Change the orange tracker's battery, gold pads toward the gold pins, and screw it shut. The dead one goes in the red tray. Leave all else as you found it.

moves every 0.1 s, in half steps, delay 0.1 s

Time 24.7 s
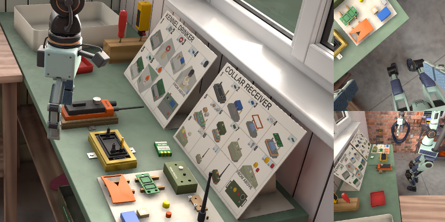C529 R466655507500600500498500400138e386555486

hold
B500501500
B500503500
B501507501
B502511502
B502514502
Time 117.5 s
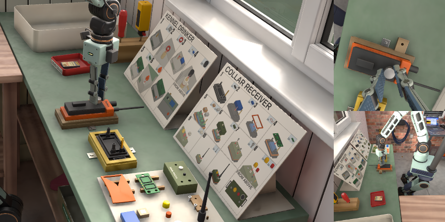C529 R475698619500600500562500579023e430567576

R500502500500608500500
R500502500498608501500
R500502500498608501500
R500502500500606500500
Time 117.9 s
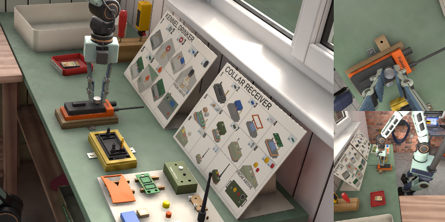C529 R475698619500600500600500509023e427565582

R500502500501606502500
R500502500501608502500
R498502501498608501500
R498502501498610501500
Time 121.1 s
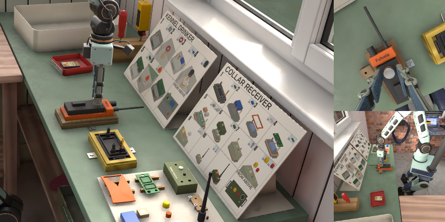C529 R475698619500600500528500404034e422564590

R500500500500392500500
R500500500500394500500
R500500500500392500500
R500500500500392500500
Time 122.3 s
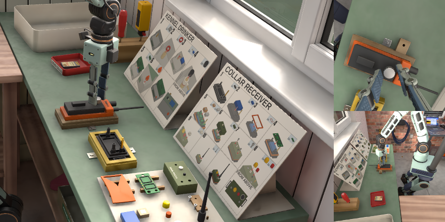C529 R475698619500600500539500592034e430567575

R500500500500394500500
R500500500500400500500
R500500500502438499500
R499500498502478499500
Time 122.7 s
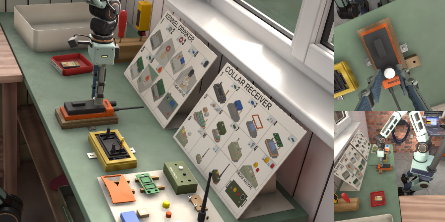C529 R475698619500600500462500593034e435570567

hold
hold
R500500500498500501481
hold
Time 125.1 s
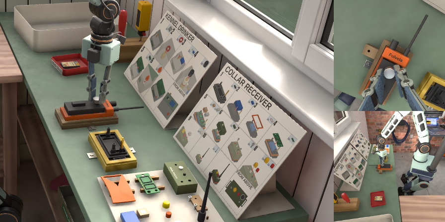C529 R475698619500600500581500441023e424564587

R500506500500606500500
R500506500500606500500
R500506500500608500500
R498506501500608500500
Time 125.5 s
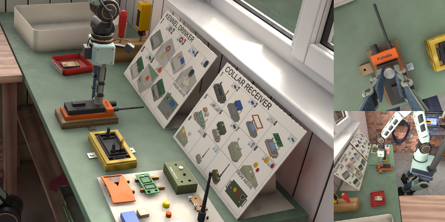C529 R475698619500600500513500401023e422564592

R498506501500608500500
R498506501501606502500
R498506501501608502500
R498506501500610500500
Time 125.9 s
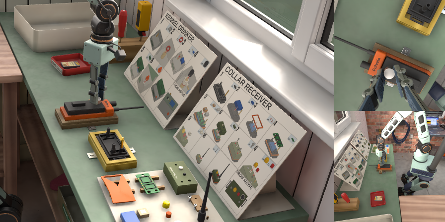C529 R475698619500600500445500416023e420564595

R498506501500602500500
R500504500500564500500
hold
hold
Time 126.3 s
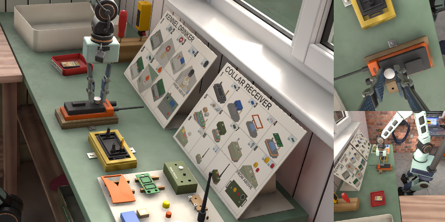C529 R475698619500600500404500471023e418564599

hold
R498504501500498500511
hold
hold
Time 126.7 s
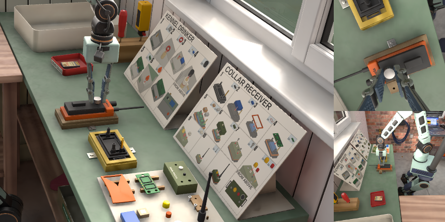C529 R475698619500600500404500471027e418564599

hold
R499500498500476500500
R500500500500432500500
R502500499500402500500
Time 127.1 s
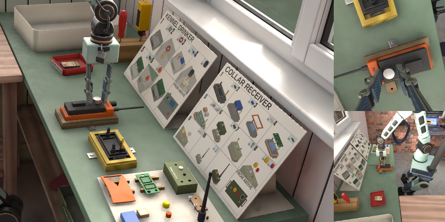C529 R475698619500600500414500449034e419564598

R500500500500394500500
R500498500500392500500
R500498500500390500500
R500500500500394500500
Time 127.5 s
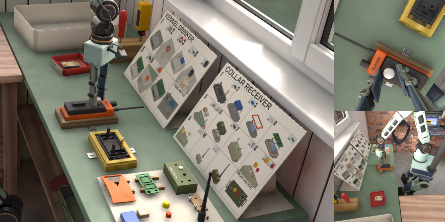C529 R475698619500600500468500405034e421564595

R500500500500394500500
R500500500500392500500
R500500500500392500500
R500500500500392500500
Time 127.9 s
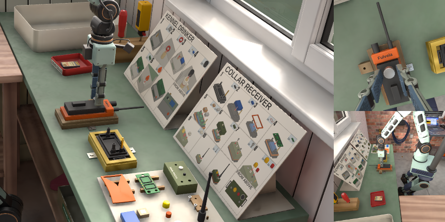C529 R475698619500600500547500412034e423564590

R500500500500392500500
R500500500500392500500
R500500500500392500500
R500500500500392500500
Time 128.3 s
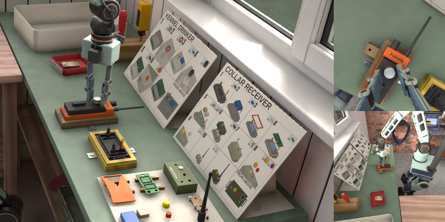C529 R475698619500600500596500474034e425565586

R500500500500390500500
R502500499502392499500
R502500499502392499500
R499502498500392500500
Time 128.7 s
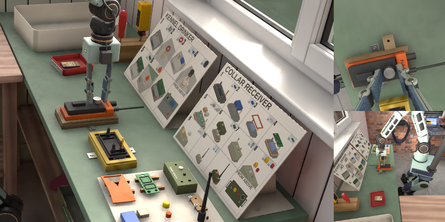C529 R475698619500600500585500553034e427565580

R498502501500392500500
R500500500500394500500
R500500500500392500500
R500500500500394500500
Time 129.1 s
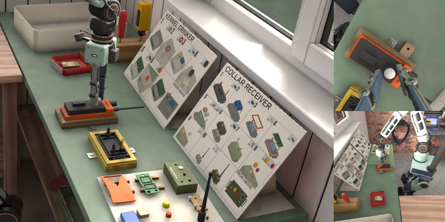C529 R475698619500600500520500598034e431567574

R500500500500392500500e521518459
R502500499500418500500
R502500499502462499500
R498500501500490500500
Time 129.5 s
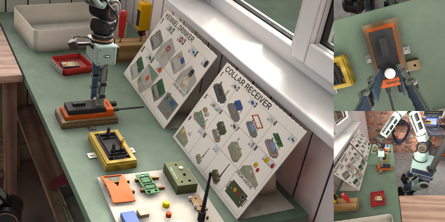C529 R475698619500600500454500589034e435571567

hold
hold
R502500499500502500481
hold
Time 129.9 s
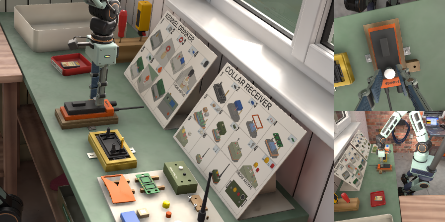C529 R475698619500600500453500588034e435571567

hold
R500500500
hold
hold
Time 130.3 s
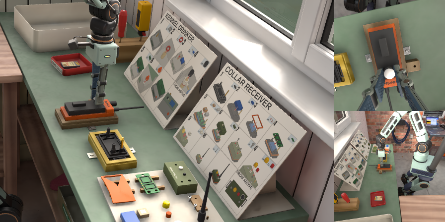C529 R475698619500600500453500588023e435571567

R500500500500524500500
R500500500500566500500
R500502500500596500500
R500502500500608500500
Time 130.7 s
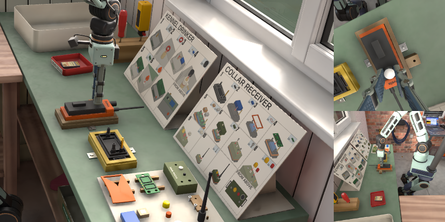C529 R475698619500600500484500599023e434570569

R500502500500608500500
R500502500500608500500
R500502500500608500500
R499502498500608500500
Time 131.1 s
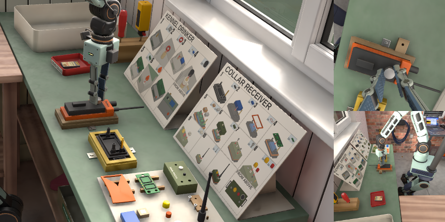C529 R475698619500600500561500579023e430567576

R499502498500608500500
R500502500500608500500
R500502500500608500500
R500502500500606500500
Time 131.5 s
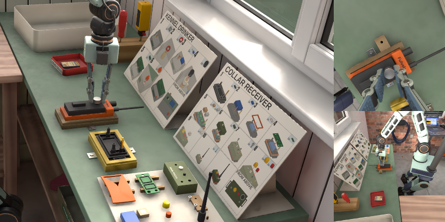C529 R475698619500600501600500499023e426565583

R500502500498606501500
R500502500498608501500
R499502498500608500500
R499502498500608500500
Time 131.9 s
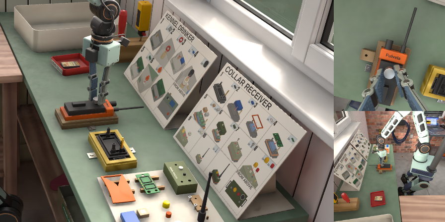C529 R475698619500600500575500434023e424565587

R498502501498608501500
R500502500498608501500
R500502500500608500500
R500502500500608500500
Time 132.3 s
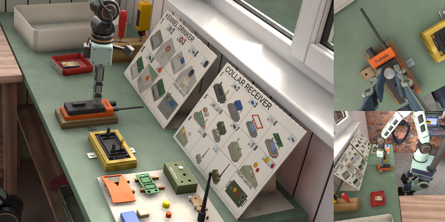C529 R475698619500600500493500400023e421564593

R498502501500610500500
R498502501500610500500
R500502500500608500500
R500502500500606500500
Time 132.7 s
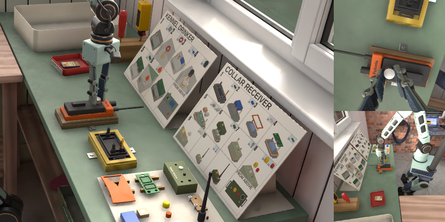C529 R475698619500600500429500429023e420564596

R500502500500584500500
R500502500500540500500
R500502500500510500500
hold
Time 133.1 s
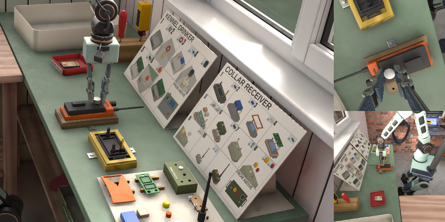C529 R475698619500600500404500471023e418564599

hold
R500502500500498500511
hold
hold
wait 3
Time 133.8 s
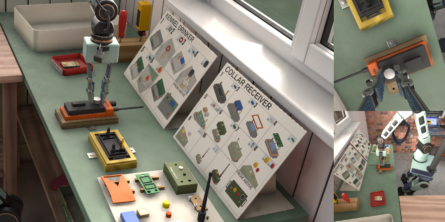C529 R475698619500600500404500471025e418564599

hold
hold
R500500500500476500500
R500500500500432500500
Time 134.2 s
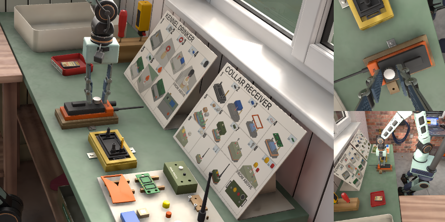C529 R475698619500600500405500469034e418564599

R500498500500402500500
R500498500500394500500
R500500500500392500500
R502500499500390500500
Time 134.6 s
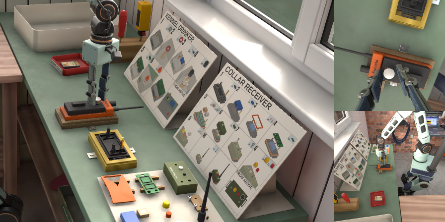C529 R475698619500600500449500414034e420564596

R500500500500390500500
R500500500500392500500
R500500500500392500500
R500500500500392500500
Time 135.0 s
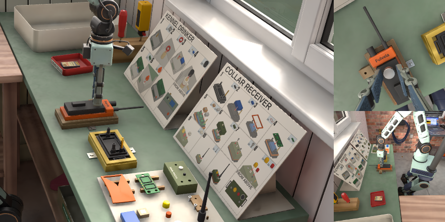C529 R475698619500600500528500404034e422564591

R500500500500392500500
R500500500500392500500
R500500500500392500500
R500500500500394500500
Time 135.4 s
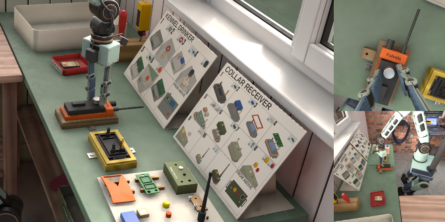C529 R475698619500600500589500455034e424564587

R500502500500392500500
R500500500500392500500
R500500500500394500500
R500500500500392500500
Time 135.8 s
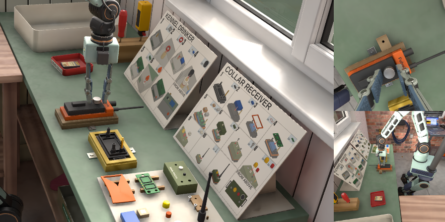C529 R475698619500600500594500534034e427565582

R500500500500392500500
R502500499500392500500
R500500500500392500500
R500500500500392500500
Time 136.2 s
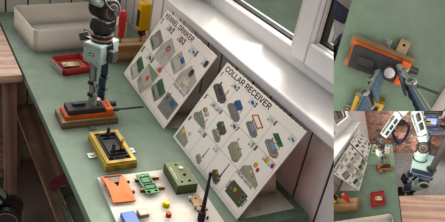C529 R475698619500600500539500592034e430567576

R500500500502394499500
R500500500502392499500
R500500500500416500500
R500500500500460500500
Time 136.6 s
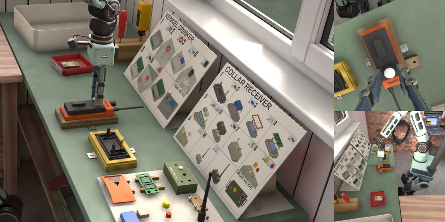C529 R475698619500600500462500592034e433570569

hold
hold
hold
R500502500500500500481
hold
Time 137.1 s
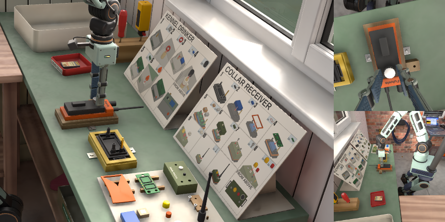C529 R475698619500600500453500588034e434570567

R500500500
hold
hold
hold
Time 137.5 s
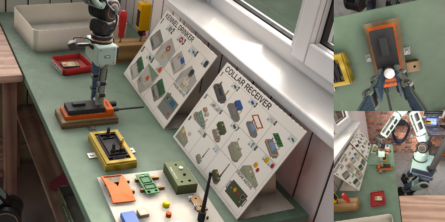C529 R475698619500600500453500588023e434570567

R500500500500526500500
R500500500498568501500
R500500500498598501500
R500502500500606500500
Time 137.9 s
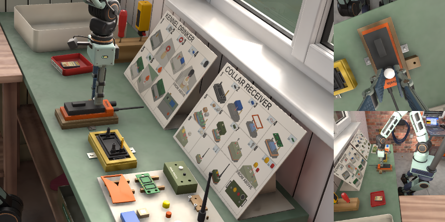C529 R475698619500600500475500597023e433569570

R500502500500608500500
R500502500500608500500
R500502500500608500500
R500502500500608500500
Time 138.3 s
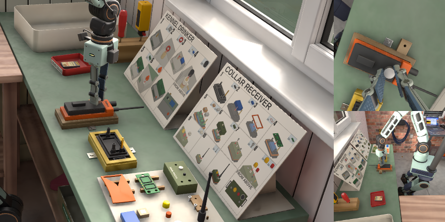C529 R475698619500600500561500579023e429566578

R500502500500606500500
R500502500500606500500
R500502500500608500500
R500502500500608500500
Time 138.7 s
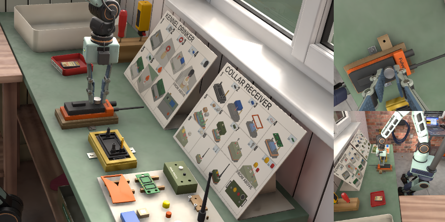C529 R475698619500600500598500519023e427565582

R500502500501608502500
R500502500501606502500
R500502500500608500500
R500504500498608501500
